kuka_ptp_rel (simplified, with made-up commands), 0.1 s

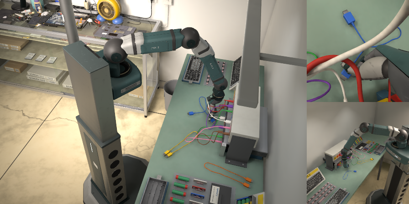R joints 32 76 75 28 -106, 492 -317 14, -16 -58 -80, 22 77 -60, 0, tips 52 49 116, 20 46 120, 5 40 64. Torso joints 837. Base. Camera -527 -981 1255, 46 56 -69, 77 -63 0

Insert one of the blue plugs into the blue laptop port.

PTP_REL {A1 -0.31, A2 -1.06, A3 1.67, A4 -0.58, A5 -4.52}
